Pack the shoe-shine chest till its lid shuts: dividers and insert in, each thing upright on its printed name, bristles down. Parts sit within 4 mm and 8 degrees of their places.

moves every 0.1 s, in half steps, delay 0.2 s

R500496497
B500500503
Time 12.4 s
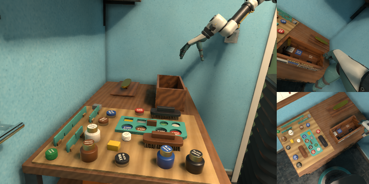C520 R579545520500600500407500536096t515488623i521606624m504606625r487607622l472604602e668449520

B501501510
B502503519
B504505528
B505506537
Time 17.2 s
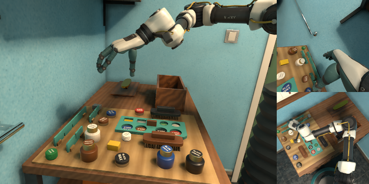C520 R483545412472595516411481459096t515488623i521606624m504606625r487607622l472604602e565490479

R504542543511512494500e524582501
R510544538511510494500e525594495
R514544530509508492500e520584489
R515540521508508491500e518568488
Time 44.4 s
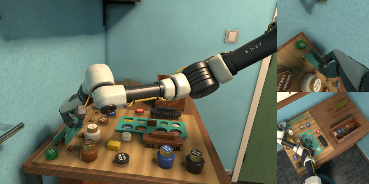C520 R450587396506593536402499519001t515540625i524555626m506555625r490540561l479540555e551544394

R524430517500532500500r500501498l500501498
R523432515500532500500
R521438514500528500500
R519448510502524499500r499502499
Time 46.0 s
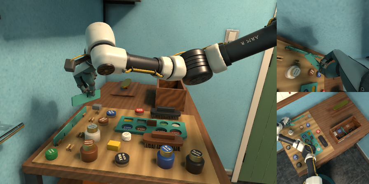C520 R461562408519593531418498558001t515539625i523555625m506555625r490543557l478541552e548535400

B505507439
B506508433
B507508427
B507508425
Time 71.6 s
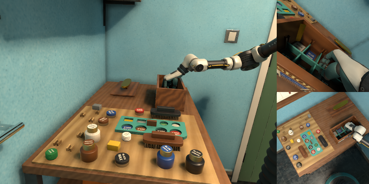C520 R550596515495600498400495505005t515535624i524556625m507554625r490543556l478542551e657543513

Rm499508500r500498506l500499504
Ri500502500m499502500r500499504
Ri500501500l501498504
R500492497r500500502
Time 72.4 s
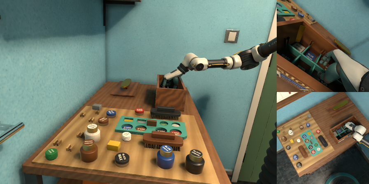C520 R549593514494600498400495505026t515526624i524567625m506568625r490540564l478539559e657542514

R502420499
R503430497
R502446496
R500462497
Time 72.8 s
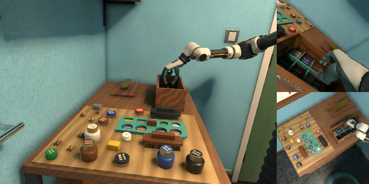C520 R549578515494600498400494505026t515526624i524567625m506568625r490540566l479539559e657529522

R500478497
hold
hold
hold
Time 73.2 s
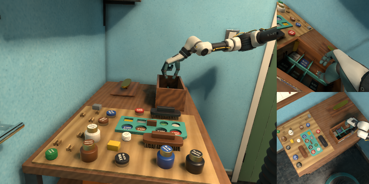C520 R549572514494600498400494505026t515526624i524567625m506568625r490540566l479539559e657518527

Rt500499501i500502501m500499500
Rt500491502i499512502m499492496
Rt500478502i497525502m499479477
Rt500469499i495531498m500478461
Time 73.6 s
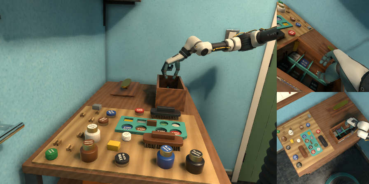C520 R549572514494600498400495505028t515525625i524569626m506567625r490540566l479539559e657518527

Rt500472497i494525496m501488459
Ri494514496m501497478
Rm500498492
Rm500500495
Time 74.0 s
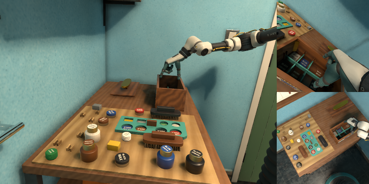C520 R549572514494600498400495505066t515492624i518603625m506544581r490540566l479539559e657518527

hold
R499492496499498498500t500511501i500488502
R494486489497498500500
R486478483494496499500t500514501i500487501
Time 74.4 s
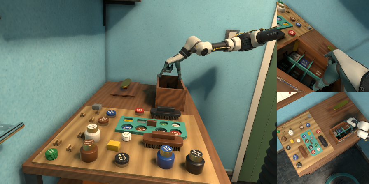C520 R549572514495600498400495505071t515489623i515605624m506544574r490540566l479539559e657518527

R482472478494494499500t500512500i500489500
R482474478494496499500t500512500i500489500
R489480483496496498500t500501500i500500499
R494486489t500505500i500496500m500500499r500500499l500500499
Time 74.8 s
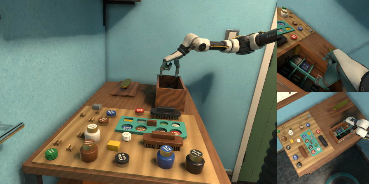C520 R546567511495600494400495502044t515506625i515587626m506544574r490540566l479539559e654523524

R498492494t500503500i500496500m500500501r500500501l500500501
Rt500503500m500500501r500500501
Rt500499500i500499500l501500501
Rt500504500i500495500m500500499r500500499l501500499
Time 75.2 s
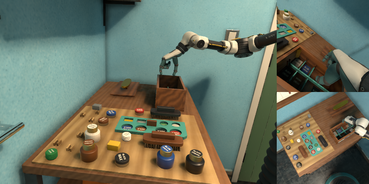C520 R545565509496600492400496501036t515512625i515582625m506544574r490540566l478539559e651527521

Rt500502500i500499500m500499500r501500500l501500500
Rt500503500i500496500m500500499r500500499l500500499
Rt501500500i500502500m501500500r500500501l500501500
Rl500501500
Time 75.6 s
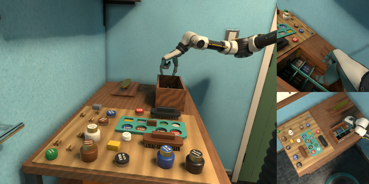C520 R545565509496600492400496501032t515514625i515579626m506543574r490540566l479539560e651527521

Rt500499500l500500501
Rm499500500
hold
hold
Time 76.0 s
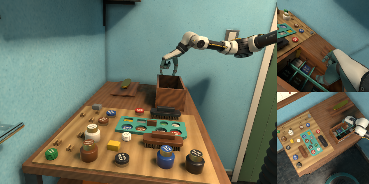C520 R545566509496600492400496501033t515513625i515580626m507544574r490540567l479539560e651527521

B505500507
B512500518
B521500530
R492502494 B529501542
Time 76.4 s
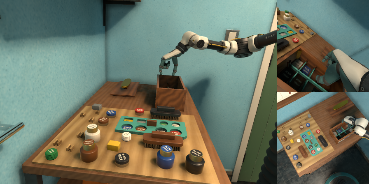C520 R543565507496600492400496499034t515513625i515580626m506544574r490540567l479539560e649527521

B536502552
R495498494500500500500 B541502560
B544502564
B546502567
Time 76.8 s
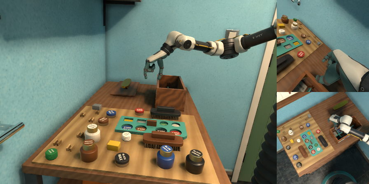C520 R517566480497600491401496486034t515513625i515580626m506544574r490540567l479539560e624528510

B546502567
B544502565
B540502558
B535502551
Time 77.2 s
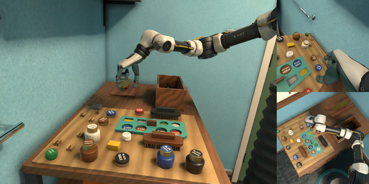C520 R487566436499600491406496466034t515513625i515580626m506544574r490540567l479539560e587526488

B529501542
B521501530
B511500517
hold
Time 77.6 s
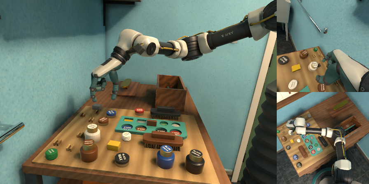C520 R471566400501600491412496453034t515513625i515580626m506544574r490540567l479539560e561526465

hold
hold
hold
hold
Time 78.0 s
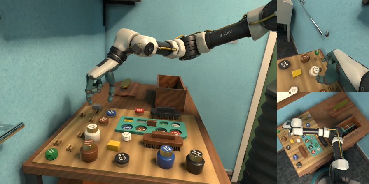C520 R471565397501600491413496451034t515513625i515580626m506544574r490540567l479539560e557525461

hold
hold
hold
R500502487499498498500
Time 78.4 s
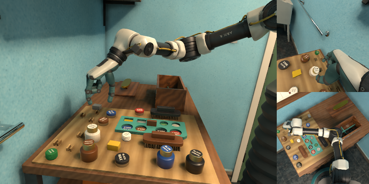C520 R470566397501600491413496451034t515513625i515580626m506544574r490540567l479539560e557527460

R496508470495494497500
R488516448491490492500
R484522433490488490500
R484526423490488488500
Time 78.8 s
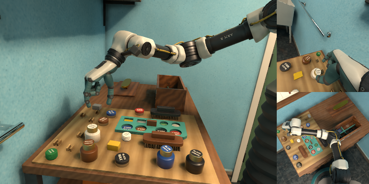C520 R469567393503599488414496449034t515513625i515580626m506544574r490540567l479539560e556532456

R485526425491488489500
R489530439491488492500
R494536461493492495500
R499532483
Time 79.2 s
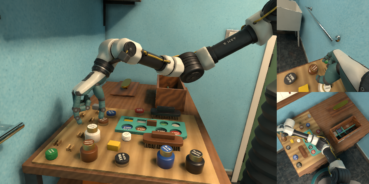C520 R466574377514597481419500441034t515513625i515580626m506544574r490540567l479539560e552541433

R503522495
R503510500
hold
hold
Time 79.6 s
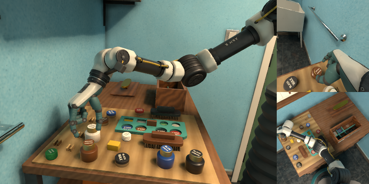C520 R465581373516597480421500439034t515513625i515580626m506544574r490540567l479539560e551543425

hold
hold
hold
R504494502
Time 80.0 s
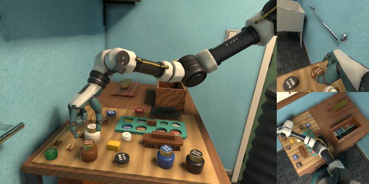C520 R465581373516597480421500439034t515513625i515580626m506544574r490540567l479539560e552543424

hold
hold
hold
R504510499
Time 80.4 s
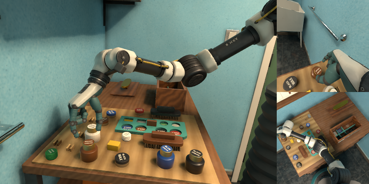C520 R465581373515597480421500439034t515513625i515580626m506544574r490540567l479539560e552543425

R504524499502500499500
R504536499
R504536499
R506530501
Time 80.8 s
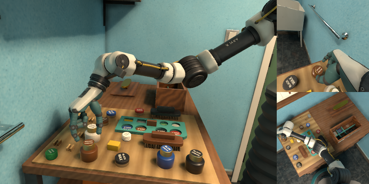C520 R465585373516597480421501439034t515513625i515580626m506544574r490540567l479539560e552544424

R506520501
R504510502
hold
hold
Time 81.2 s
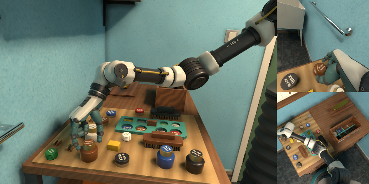C520 R466591373516597480421501439034t515513625i515580626m506544574r490540567l479539560e553545422

hold
Rt500505500i500495500
hold
Rt500505500i500495500
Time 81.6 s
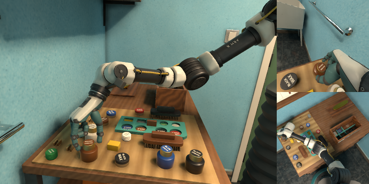C520 R466591373516597480421501439033t515513625i515580626m506544574r490540567l479539560e553545422

Rt500505500i500495500
Ri500495500
Rt500504500i500494500
Rt500505500i500494500
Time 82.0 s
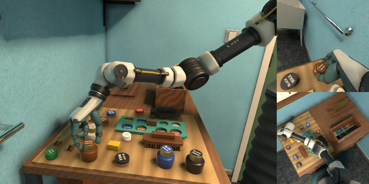C520 R466591373516597480421501439024t515520625i515574626m506544574r490540567l479539560e553545422

Rt500505500i500499500
Rt500501499i500498499
Rt500505498i500493498r500500499l500500499
Rt500510497i501487497m501500497r500500497l501500497
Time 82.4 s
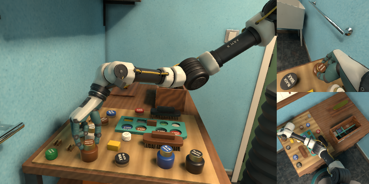C520 R465591373516597480421501439019t515523625i515571626m506543574r490540567l479539560e553545422

R503496497t501514497i501486497
R504484499500498500500m500500497r500500497l501501497
R503464500m500500497r500500497l501500497
R507446512500492500500m500500497r500500497l500500498
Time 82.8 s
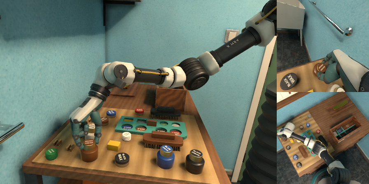C520 R466591373516597480421501439017t515524624i515569625m507544571r490540564l479539557e553545422

R518436529500480500500m500500497r500500497l500500498
R527434545500470500500
R530440553500464500500i502487497m500500497r500501497l500501498
R531444554500462500500
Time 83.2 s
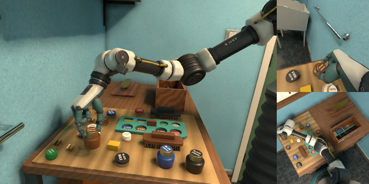C520 R468581377518597482427501431017t515524624i515569625m507544568r490540560l479540554e552543427

R533446553499462498500m500500497r500501498l500501498
R533444553499460498500
R533444553499462498500m500501498r499501498
R530448550499464498500l500501499
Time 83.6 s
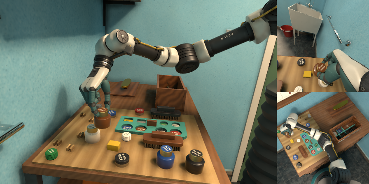C520 R474570389522597488449501414017t515524624i515569625m507544564r490541558l478541552e550534440

R527454545500468500500
R522462536500474500500r500502499
R517472525500482500500
R511482514499490498500
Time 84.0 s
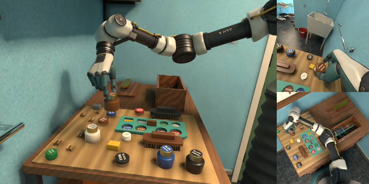C520 R480560399525597494472501404018t515524624i515569625m507545563r490542556l478542551e548525448

hold
hold
R504496499
hold
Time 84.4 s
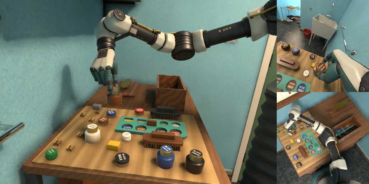C520 R481557402526597495478500402018t515524624i515569625m507545563r490543556l478542551e547522449

B497500496
B487501486
B473503471
B461505456
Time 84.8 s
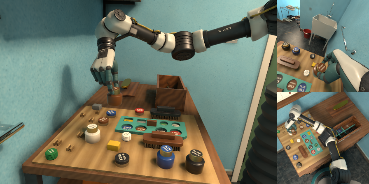C520 R482558404526596495477501403018t515524624i515569625m507545563r490543556l478542551e548522450

B450506445
B443507437
B441507434
B442508434
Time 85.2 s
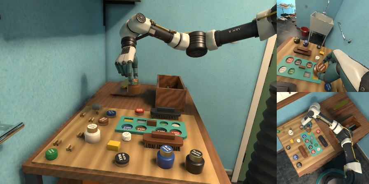C520 R502557439525596491464501407018t515524624i515569625m507545563r490543556l478542551e571521473

B447507440
B455506449
B465504461
B478503475
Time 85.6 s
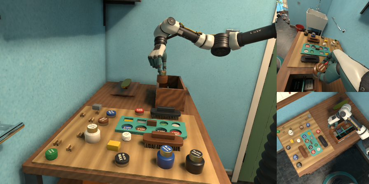C520 R536557480522597486447500415018t515524624i515569625m507545563r490543556l478542551e609522500

hold
hold
hold
hold
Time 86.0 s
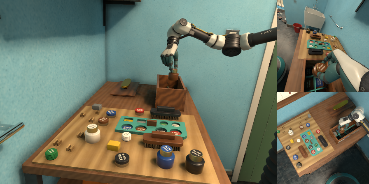C520 R548557492521597485442500419018t515524624i515569625m507545563r490543556l478542551e627523508

R511492504
hold
hold
hold
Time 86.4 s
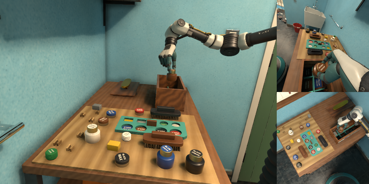C520 R547558492522596485442501419018t515524624i515569625m507545563r490543556l478542551e627522509

Rt500513497
hold
R504496499500498500500
R511496504500494500500
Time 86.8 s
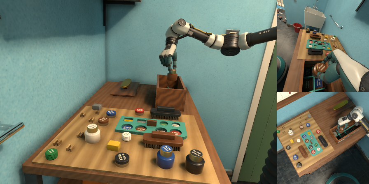C520 R547557492522597485442501419018t515524624i515569625m507545563r490543556l478542551e627522509

R519496510500488500500
R526496520501482502500
R532498523501476502500
R532506523500476500500
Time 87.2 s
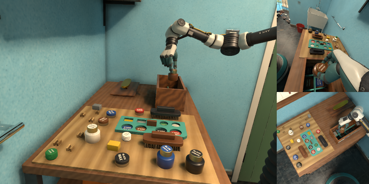C520 R549558493523596487447501415018t514524624i515569625m507545563r490543556l478542551e627522509

R525514518500482500500
R515518509500490500500
R508518501500496500500
R506510498
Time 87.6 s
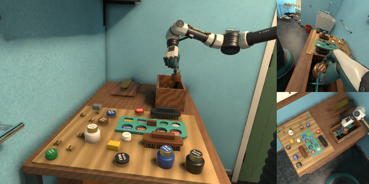C520 R555561499524597490461501408018t514524624i515569625m507545563r490543556l478542551e628521510

hold
hold
hold
hold
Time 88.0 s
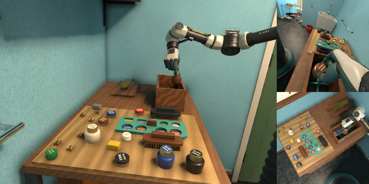C520 R555563499524597490462500408018t514524624i515569625m507545563r490543556l478542551e628522510

hold
R504496499
hold
hold
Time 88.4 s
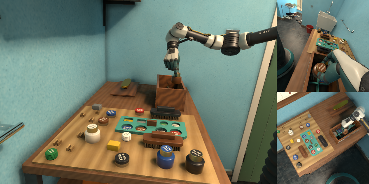C520 R555563499524597490462500408018t514524624i515569625m507545563r490543556l478542551e628522510

R503498497
R506508498
R506520498501498502500
R504536499t502513498
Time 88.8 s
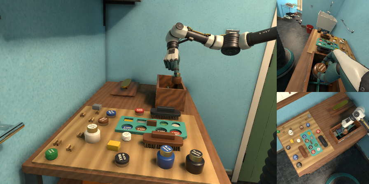C520 R555564499524597490462500408018t514524624i515569625m507545563r490543556l478542551e628522510

R503546497
R503548497
R504544499
R503540497
